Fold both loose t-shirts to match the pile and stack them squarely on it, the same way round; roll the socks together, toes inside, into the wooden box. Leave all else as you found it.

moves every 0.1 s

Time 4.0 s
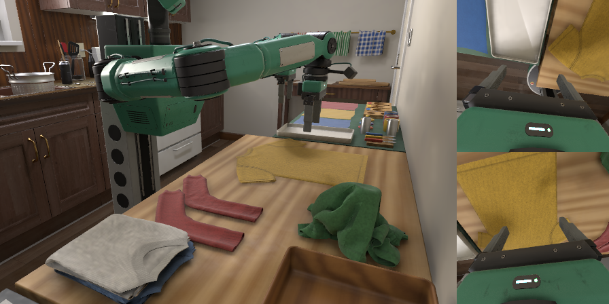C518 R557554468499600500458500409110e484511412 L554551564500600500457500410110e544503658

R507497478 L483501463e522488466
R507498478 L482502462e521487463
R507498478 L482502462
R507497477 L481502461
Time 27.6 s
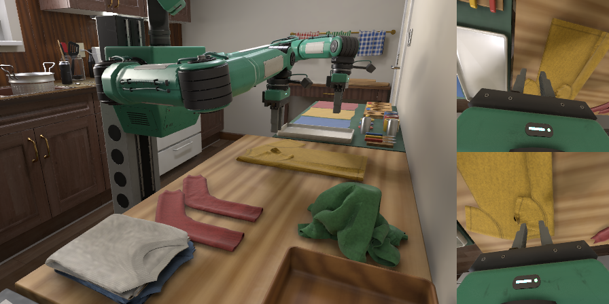C518 R535563491500600499457499410026e485518413 L592554521496600491457491410029e564503615

R506502532 L508497492501500499500
R506503533 L509497491501500499500
R507504535 L510497491502500499500
R508504535 L510496491
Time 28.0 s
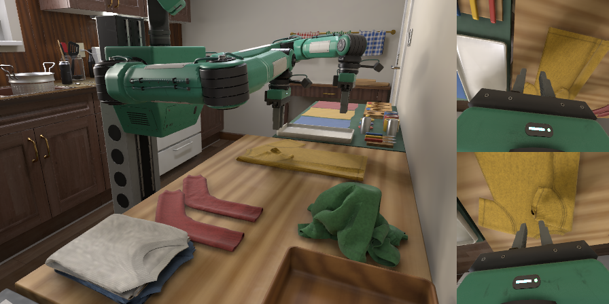C518 R539565508499600499457499410026e495518424 L597553517497600494457493410029e565503609

R509505535 L510496491501500499503
R510506534500500500503 L510497490501500499500
R510507533 L511497489502500499500
R510508531501500499505 L511496489502500499500e500496479
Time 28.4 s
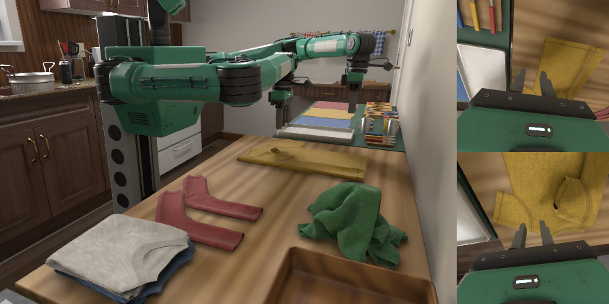C518 R544568523499600499457499410031e503519438 L603552512498600496457496410032e566503601

R510509529 L510496490
R510510528501500499503 L510496490501500499503
R509512526 L509497491502500499500
R509513524 L509497491
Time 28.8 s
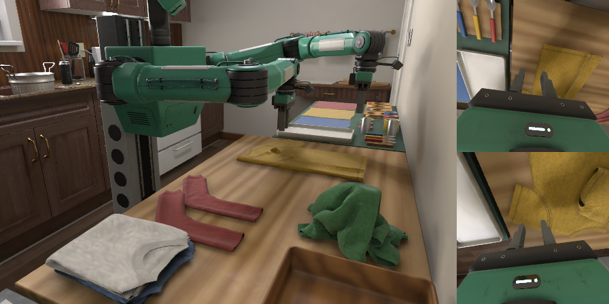C518 R548573534500600500457500410034e509521450 L607551509498600498457498410035e566501594

R508512521 L508497491501500498500
R507511519500500500504 L507497492
R505510516 L506497494501500499500
R504509512 L505498495
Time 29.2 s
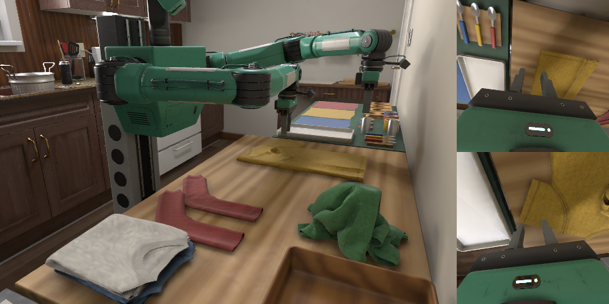C518 R552579544499600500457499410038e511524459 L611550505500600500457500410035e565501588

R502505506 L502498496
hold
R499498500
hold
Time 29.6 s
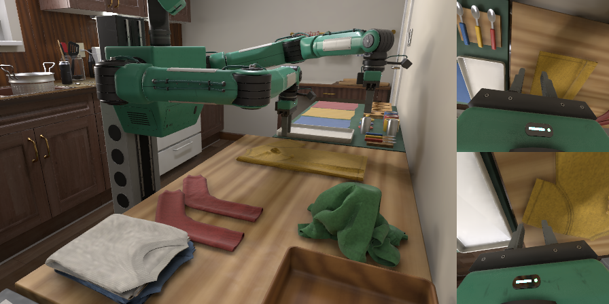C518 R553579545499600500457500410038e512525461 L612550504500600500457500410035e565501586

L499499500
hold
R499500499
R499502500
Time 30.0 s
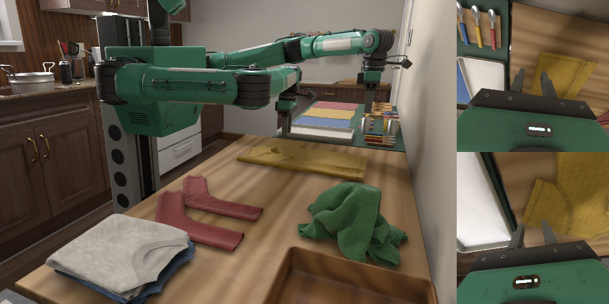C518 R553580545500600500457500410038e512525461 L612550504500600500457500410035e565501586

R499504501
R499506501
R499508501
R499510501
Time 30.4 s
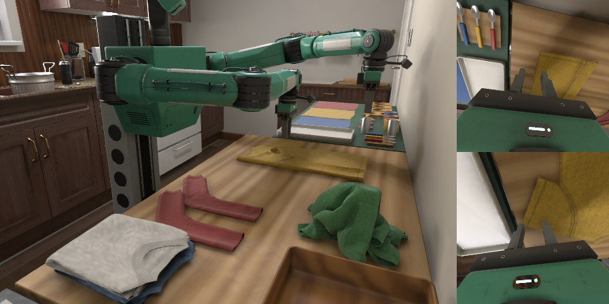C518 R553583546500600500457500410038e512527461 L612550504500600500457500410035e565501586

R499510501
R499509502
R499507501
R499504501
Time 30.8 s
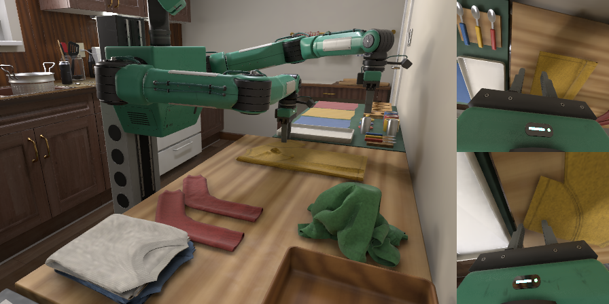C518 R553587546500600500457500410038e512529462 L612550504500600500457500410035e565501586

R499502500
hold
R498502499500500500494 L499499500
R498502498
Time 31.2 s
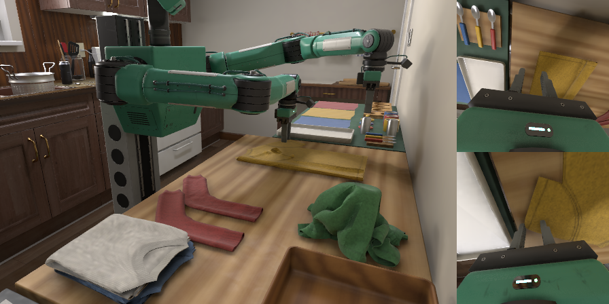C518 R553587546500600500457500410032e512529462 L612550504500600500457500410035e565501586

R498502497501500500494
R497502496
R497502496500500500493
R497502496
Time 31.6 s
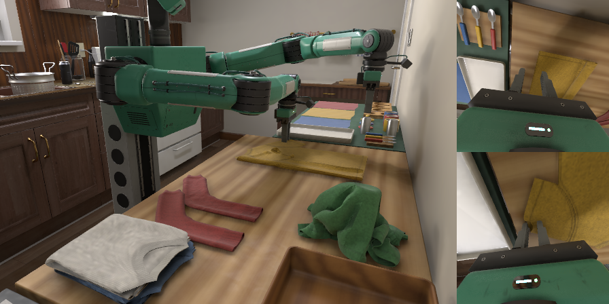C518 R552587545500600500457500410019e512529461 L612550504500600500457500410035e565501586

R497502497500500500494
R497502496
R497502496500500500496
R497502496
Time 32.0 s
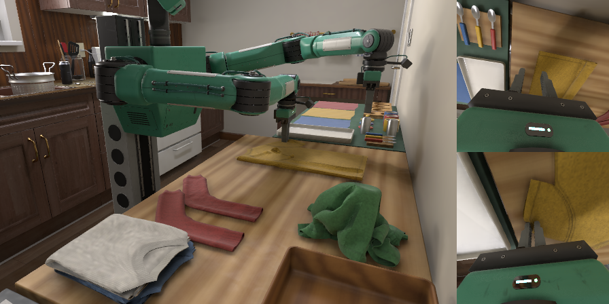C518 R552587544501600501457501410008e511529459 L612550504500600500457500410035e565501586

R497502496500500501495
R497502496
R497502497
hold
